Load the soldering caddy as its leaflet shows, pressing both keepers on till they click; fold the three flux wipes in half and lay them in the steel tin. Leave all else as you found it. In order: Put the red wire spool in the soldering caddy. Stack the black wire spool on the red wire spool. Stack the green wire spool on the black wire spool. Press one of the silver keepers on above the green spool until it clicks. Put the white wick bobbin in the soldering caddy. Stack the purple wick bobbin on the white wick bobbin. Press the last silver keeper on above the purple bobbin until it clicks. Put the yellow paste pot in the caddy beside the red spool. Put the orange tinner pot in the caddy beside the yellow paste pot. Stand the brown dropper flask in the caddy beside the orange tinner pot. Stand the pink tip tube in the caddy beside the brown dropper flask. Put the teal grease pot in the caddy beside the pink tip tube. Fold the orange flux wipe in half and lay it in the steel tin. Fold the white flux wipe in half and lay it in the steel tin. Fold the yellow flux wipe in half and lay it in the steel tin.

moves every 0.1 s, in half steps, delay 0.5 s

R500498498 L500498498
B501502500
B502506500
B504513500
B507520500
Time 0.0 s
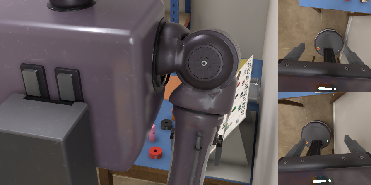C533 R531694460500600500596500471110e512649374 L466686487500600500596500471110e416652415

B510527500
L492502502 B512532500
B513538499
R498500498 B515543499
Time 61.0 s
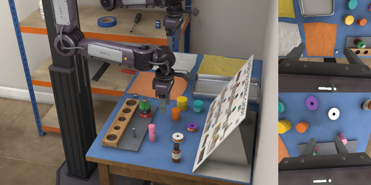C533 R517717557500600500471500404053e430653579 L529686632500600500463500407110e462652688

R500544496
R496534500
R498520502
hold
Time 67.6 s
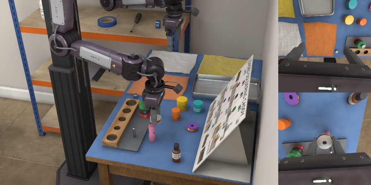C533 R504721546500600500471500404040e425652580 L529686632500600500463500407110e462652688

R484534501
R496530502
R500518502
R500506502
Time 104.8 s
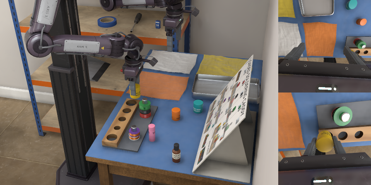C533 R485723600500600500471500404044e404647569 L529686632500600500463500407110e462652688

hold
R498498502
hold
hold
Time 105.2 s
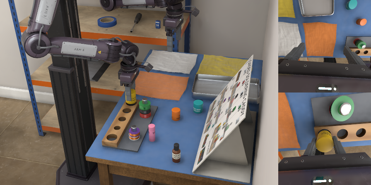C533 R482729600500600500471500404044e403645566 L529686632500600500463500407110e462652688

hold
R498502500
R498504500
R498504502
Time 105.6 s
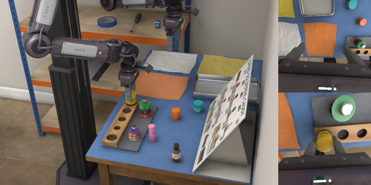C533 R481730600500600500471500404044e403646566 L529686632500600500463500407110e462652688

R498506502
R498508500
R498510500
R498512502
R498512502
R500512502
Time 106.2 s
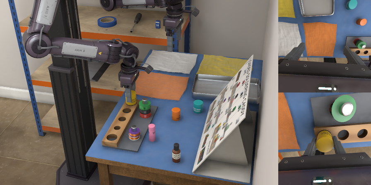C533 R481731600500600500471500404044e404646566 L529686632500600500463500407110e462652688

R500510500
R500506500
R498502500
hold
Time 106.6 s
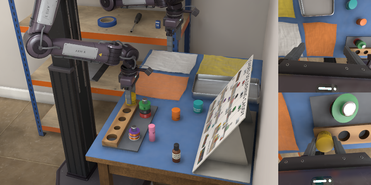C533 R481733600500600500471500404044e404646566 L529686632500600500463500407110e462652688

hold
R498500500500500500510
hold
hold
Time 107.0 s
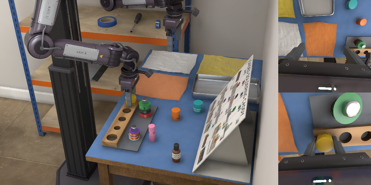C533 R482736600500600500471500404044e405646566 L529686632500600500463500407110e462652688

hold
hold
hold
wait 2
R498492502
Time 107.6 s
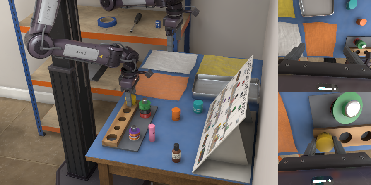C533 R481736600500600500471500404049e405646566 L529686632500600500463500407110e462652688

R498482502
R498466500
R500452500
R500442502
R504438500
R516450493
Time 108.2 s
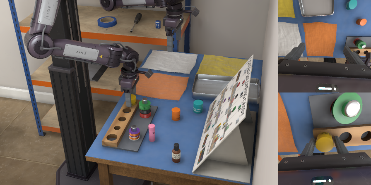C533 R481735600500600500471500404054e405646566 L529686632500600500463500407110e462652688

R531466484
R547482480
R559494475500500500497
R565498471
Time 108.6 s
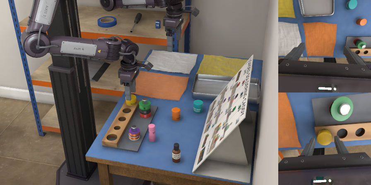C533 R482725600500600500471500404054e402645566 L529686632500600500463500407110e462652688

R563500471
R563500471
R563498471
R561498471
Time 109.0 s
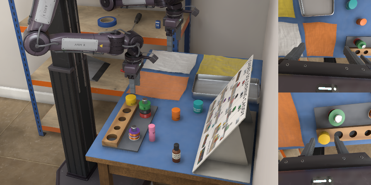C533 R488717596500600500471500404054e403647572 L529686632500600500463500407110e462652688

R561498471
R563498471
R563500471500500498497
R555506475
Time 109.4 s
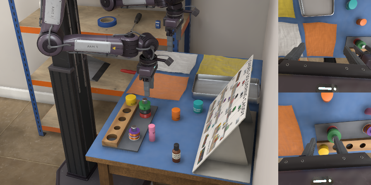C533 R503718590500600500471500404051e414651578 L529686632500600500463500407110e462652688

R545514480
R527526487
R512536491
R502530498
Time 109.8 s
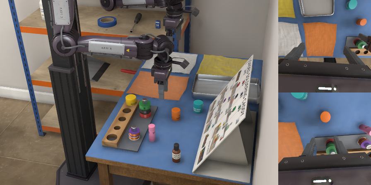C533 R517717583500600500471500404051e428653580 L529686632500600500463500407110e462652688

R498518500
R498508502
hold
hold
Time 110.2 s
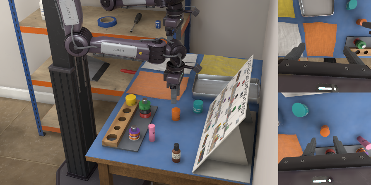C533 R527721579500600501471501404048e438652579 L529686632500600500463500407110e462652688

hold
R498502500
R498508500
R498516500
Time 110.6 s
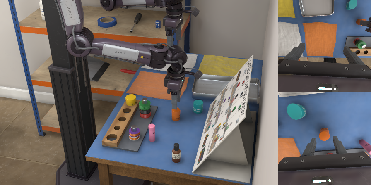C533 R527726578500600500471500404048e439652577 L529686632500600500463500407110e462652688

R498522500498500500497
R500530500
R498534500
R498532500
R498526500
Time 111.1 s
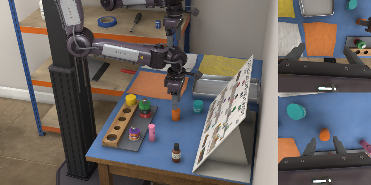C533 R527727578500600500471500404048e439652577 L529686632500600500463500407110e462652688

R498516502
R498508502
R498504502
hold
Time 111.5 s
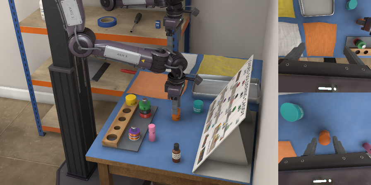C533 R528734578500600500471500404045e441652576 L529686632500600500463500407110e462652688

hold
R500498500500500500497
hold
R498498500
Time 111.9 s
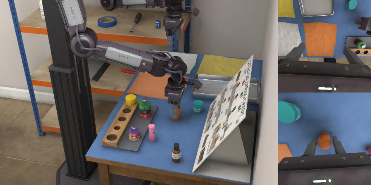C533 R528738578500600500471500404045e443652575 L529686632500600500463500407110e462652688

R498498500500500500497
hold
R498498500500500500497
hold
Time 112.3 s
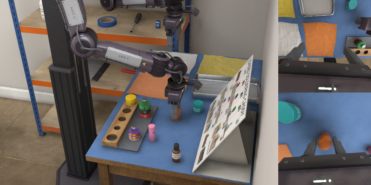C533 R528738578500600500471500404045e443652575 L529686632500600500463500407110e462652688

R498500500500500500497
hold
R498500502500500500497
hold
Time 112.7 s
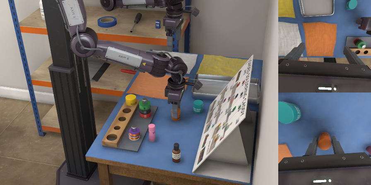C533 R528738578500600500471500404036e443652575 L529686632500600500463500407110e462652688

hold
R498492500
R498484500
R498470500
R498458502
R498444500
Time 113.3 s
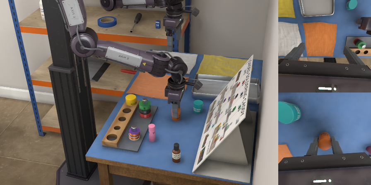C533 R528738578500600500471499404034e443652575 L529686632500600500463500407110e462652688

R498432500
R498428502
R496428502
R480442503500496500500
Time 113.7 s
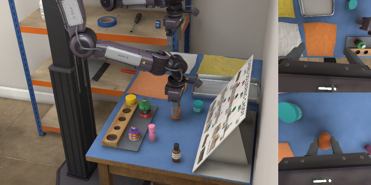C533 R528735578500600500472500404034e442652576 L529686632500600500463500407110e462652688

R462462506500490500500
R444482507500486500500
R430494509500482500500
R424500510500480500500
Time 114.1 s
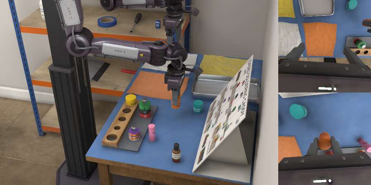C533 R528721578500600500472500404034e438652578 L529686632500600500463500407110e462652688

R424500512500480500500
R424500510500480500500
R424500512500480500500
R426500512500480502500
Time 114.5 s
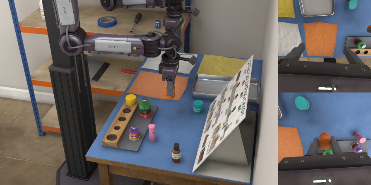C533 R520712579500600500478500402034e430653581 L529686632500600500463500407110e462652688

R426500512500480502500
R424500510500480500500
R426502510500480500500
R436512509500482500500
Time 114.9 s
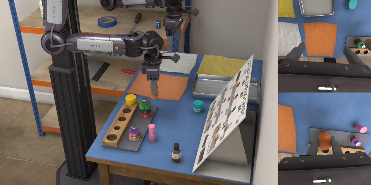C533 R504712582501600500493500400034e414651582 L529686632500600500463500407110e462652688

R452526508500486500500
R474546505e502494450
R492562502
R500558500
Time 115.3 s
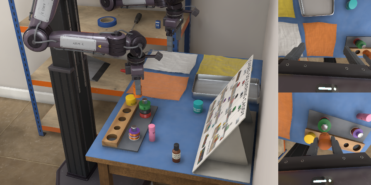C533 R488712584500600500509500400034e399646580 L529686632500600500463500407110e462652688

R500546500
R498530502
R496516502
R498508502
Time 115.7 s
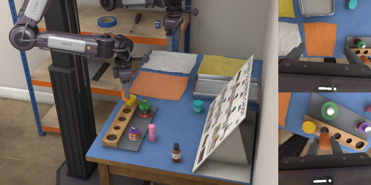C533 R477718585500600500519500402034e393641570 L529686632500600500463500407110e462652687

hold
hold
hold
hold
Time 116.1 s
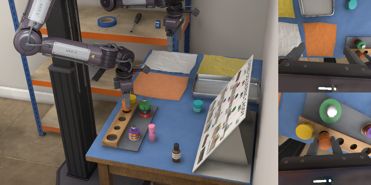C533 R477729585500600500518500402034e397642564 L529686631500600500463500407110e462652688

R496500502
R496502502
R498506502
R500508502
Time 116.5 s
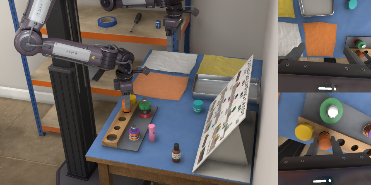C533 R477730585500600500519500402034e397642563 L529686632500600500463500407110e462652688

R498508502
R498508500
R500512500
R500514502
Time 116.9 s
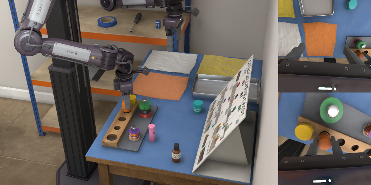C533 R477730585500600500518500402034e397642563 L529686632500600500463500407110e462652688

R500512502
R498510502
R498506502
R498502502
